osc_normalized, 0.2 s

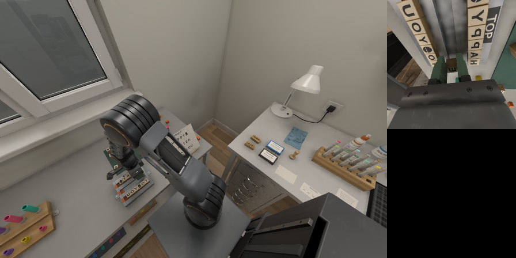R 403 130 53, -12 0 -99, 99 0 -12, 23. Base. Camera -3 113 742, 48 -45 -75, -69 -73 0

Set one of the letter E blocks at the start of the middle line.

[0.005, -0.005, -0.043, 0.000, 0.000, 0.000, 0.59, 0.000, 0.000, 0.000]
